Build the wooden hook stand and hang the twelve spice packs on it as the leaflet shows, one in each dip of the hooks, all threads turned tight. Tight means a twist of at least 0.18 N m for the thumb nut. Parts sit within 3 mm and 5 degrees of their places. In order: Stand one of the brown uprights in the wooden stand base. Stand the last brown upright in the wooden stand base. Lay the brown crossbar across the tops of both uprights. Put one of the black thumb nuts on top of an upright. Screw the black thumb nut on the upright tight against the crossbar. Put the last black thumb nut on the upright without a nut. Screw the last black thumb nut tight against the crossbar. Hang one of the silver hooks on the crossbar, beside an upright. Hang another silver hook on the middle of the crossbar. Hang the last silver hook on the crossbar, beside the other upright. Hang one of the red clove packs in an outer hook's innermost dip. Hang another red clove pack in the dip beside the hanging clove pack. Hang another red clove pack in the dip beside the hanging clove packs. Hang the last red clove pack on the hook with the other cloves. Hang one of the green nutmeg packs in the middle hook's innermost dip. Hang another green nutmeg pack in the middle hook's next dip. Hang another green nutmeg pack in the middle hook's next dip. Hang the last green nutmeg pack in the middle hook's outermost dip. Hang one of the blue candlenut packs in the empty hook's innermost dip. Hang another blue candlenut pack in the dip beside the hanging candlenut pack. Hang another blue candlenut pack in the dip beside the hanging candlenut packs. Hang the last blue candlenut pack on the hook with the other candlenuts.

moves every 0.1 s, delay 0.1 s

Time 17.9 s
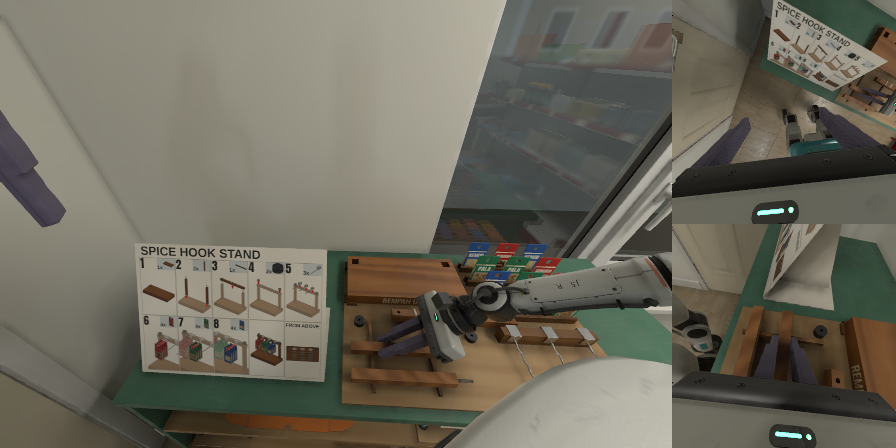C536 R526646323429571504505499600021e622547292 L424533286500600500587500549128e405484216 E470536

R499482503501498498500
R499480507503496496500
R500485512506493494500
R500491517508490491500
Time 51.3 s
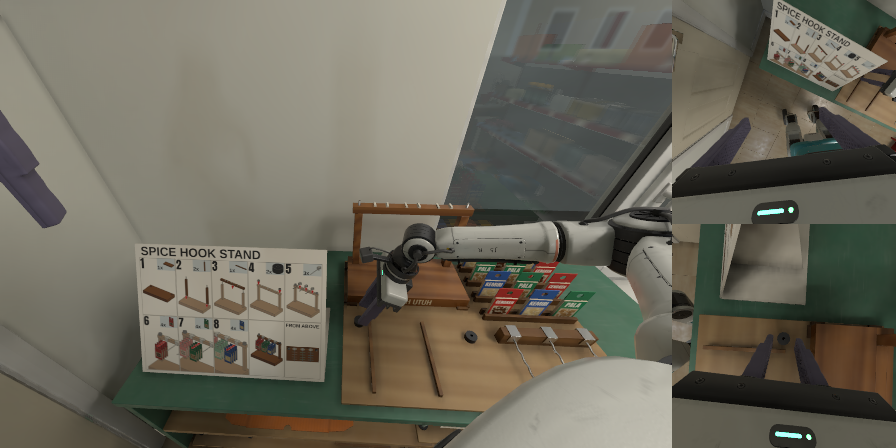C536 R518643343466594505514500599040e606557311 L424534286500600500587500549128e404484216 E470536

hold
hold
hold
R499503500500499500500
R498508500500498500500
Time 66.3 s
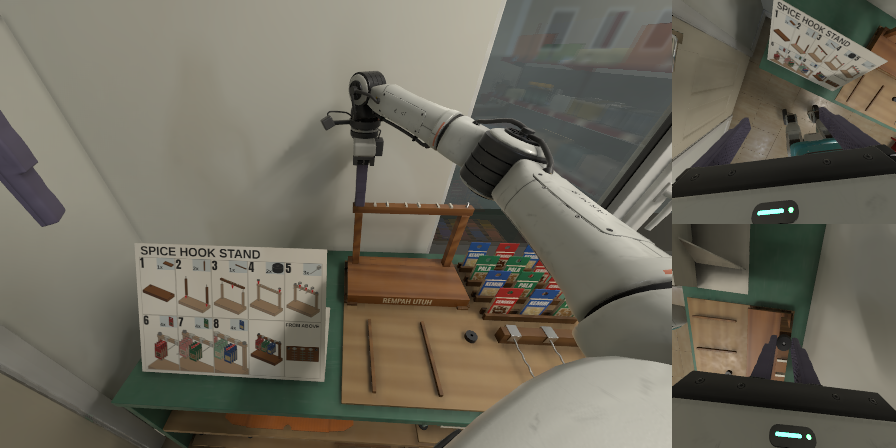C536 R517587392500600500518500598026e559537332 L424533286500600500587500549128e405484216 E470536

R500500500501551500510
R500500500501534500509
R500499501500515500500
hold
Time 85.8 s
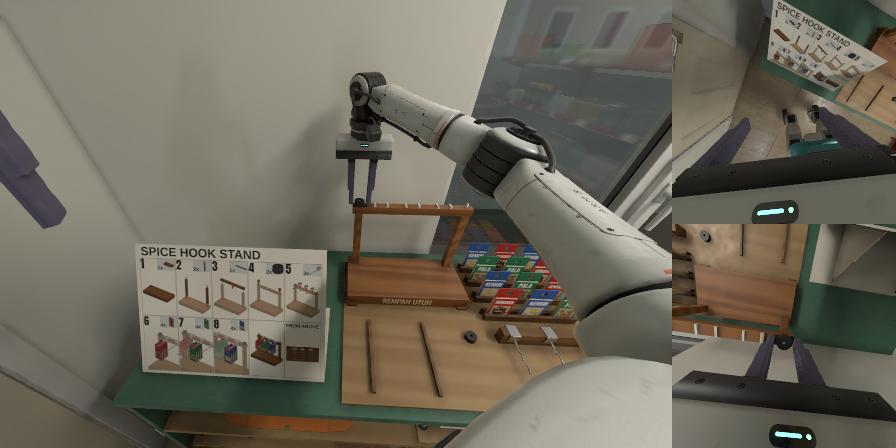C536 R517588392500600500400500495035e560537332 L424534286500600500587500549128e404484216 E470536

R500500500500467500500
R500500500500490500500
R500500500500519500500
R500500500500543500500
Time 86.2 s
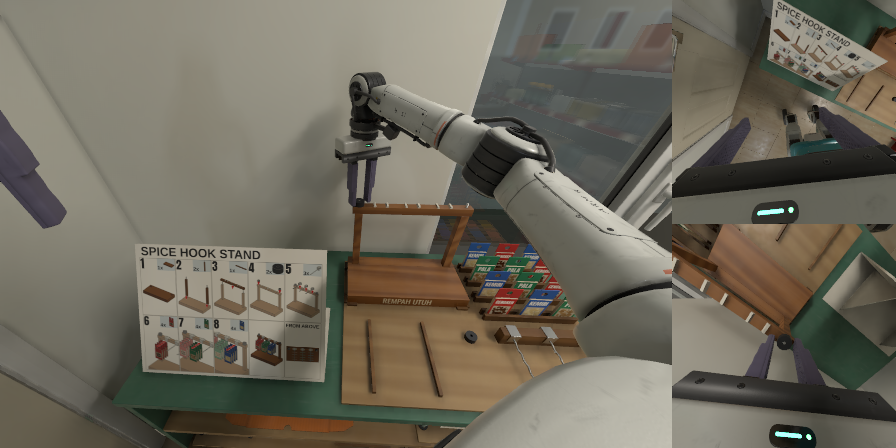C536 R517588392500600500408500462028e560536332 L424534286500600500587500549128e404484216 E470536

R500500500500553500500
R500500500500554500500
R500500500500555501500
R500500500500555501500
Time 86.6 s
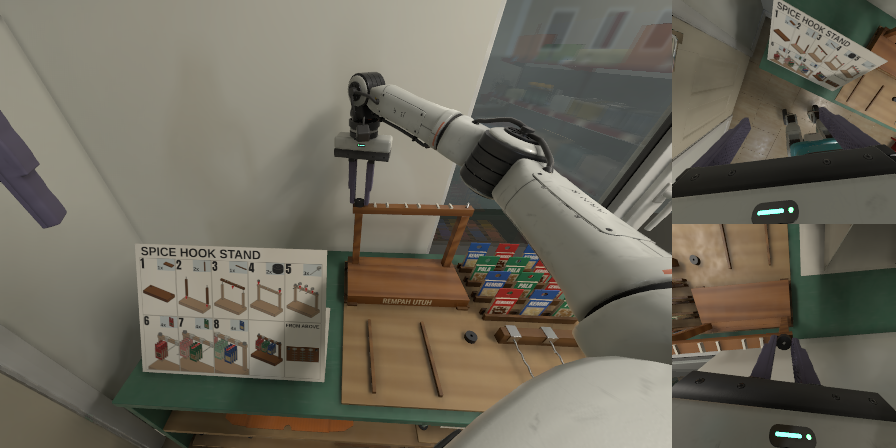C536 R517588392501600500408500538027e559537332 L424534286500600500587500549128e404484216 E470536

R500500500500555501500
R499500500500555501500
R499500500501554500500
R500500500501554500500
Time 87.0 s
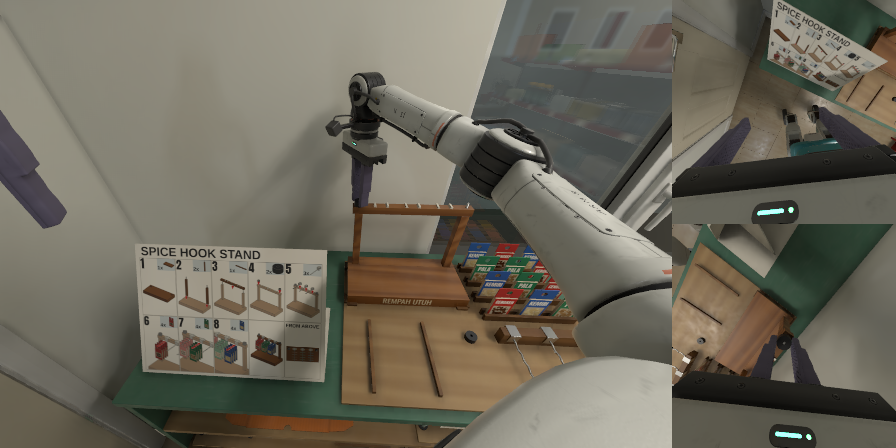C536 R517588392500600500467500594027e559537332 L424534286500600500587500549128e404484216 E470536

R500500501501555501500
R500499501501555501500
R500499501501555500500
R500499501501551500510
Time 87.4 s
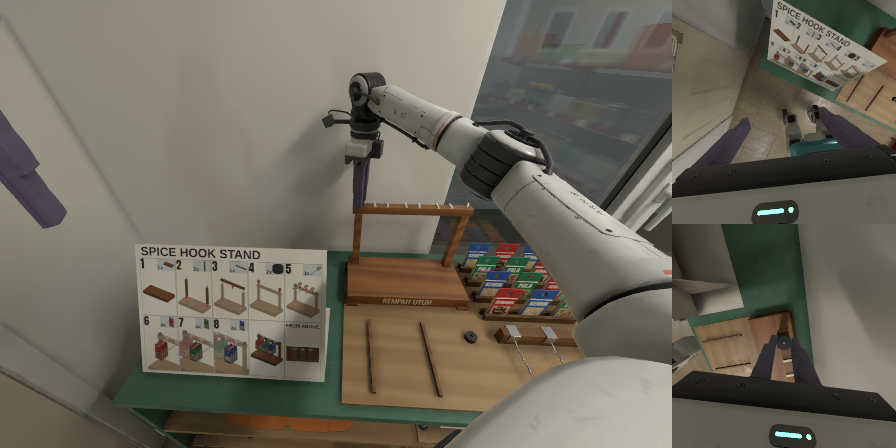C536 R517588392500600500547500588027e559537332 L424534286500600500587500549128e404484216 E470536

R500499501501534500508
R500499501501515500500
hold
R500500500
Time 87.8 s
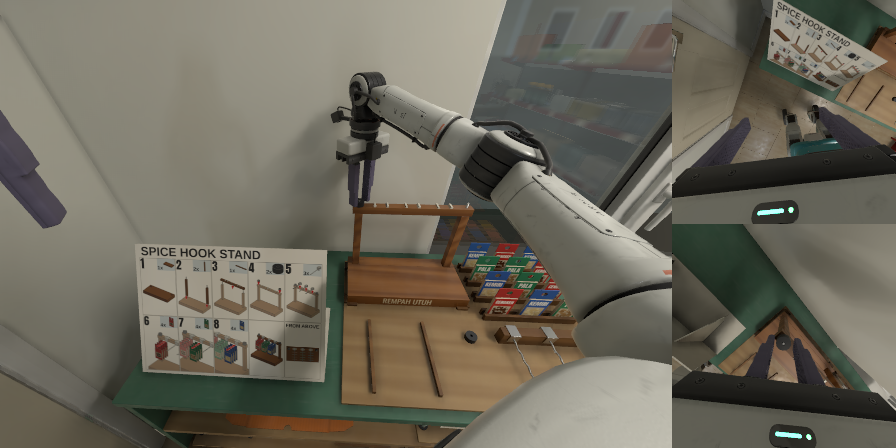C536 R517588392500600500579500561035e559538332 L424534286500600500587500549128e404484216 E470536

hold
hold
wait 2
R500500500500477500500
R500500500500454500500
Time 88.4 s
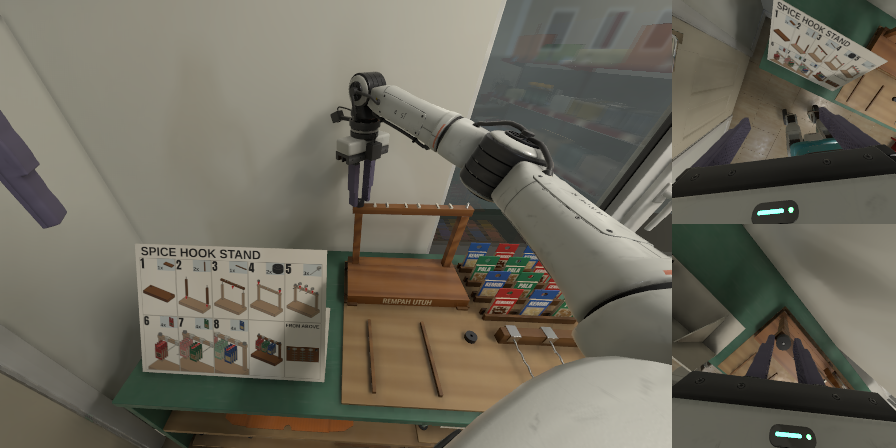C536 R517588392500600501579500561035e559538332 L424534286500600500587500549128e404484216 E470536

R500500500500446500500
R500500500500445499500
R500500500500445499500
R500500500500445500500
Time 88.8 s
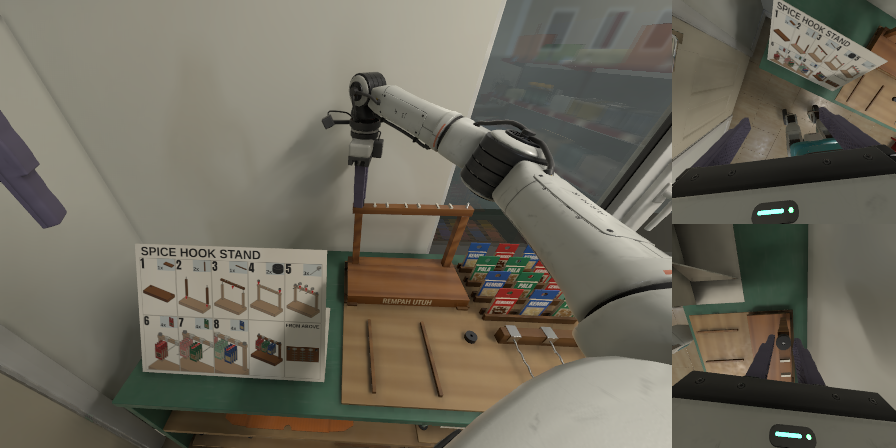C536 R517588392500600500526500597035e559537332 L424534286500600500587500549128e404484216 E470536

R500500500500445500500
R500500500500446500500
R500500500500446499500
R500500500500445499500
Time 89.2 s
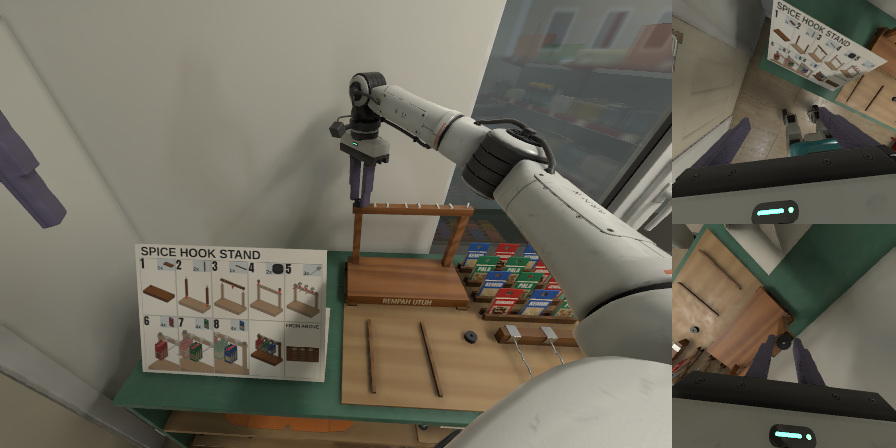C536 R517588392500600501437499578035e560537332 L424534286500600500587500549128e404484216 E470536

R500500499499445500500
R500500500499446500500
R500500500500445499500
R500500500501448500480
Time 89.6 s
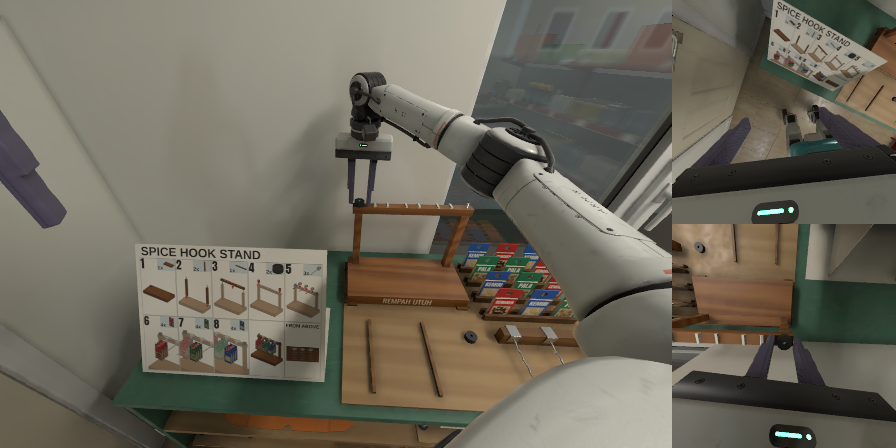C536 R517588392500600500400500506035e559537332 L424534286500600500587500549128e404484216 E470536

R500500500500467500500
R500500500500490500500
R500500500500518500500
R500500500500542500500
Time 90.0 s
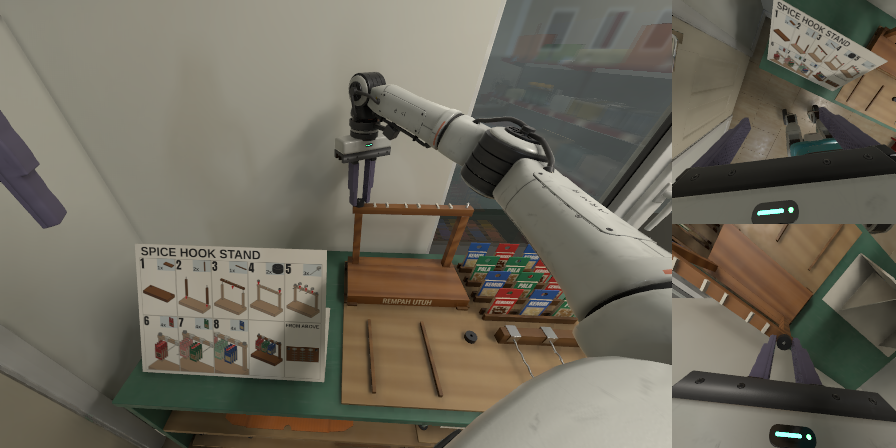C536 R517588392500600500409500457027e559536332 L424534286500600500587500549128e404484216 E470536

R500500500500552500500
R500500500500553500500
R500500500500554500500
R500500500500554500500
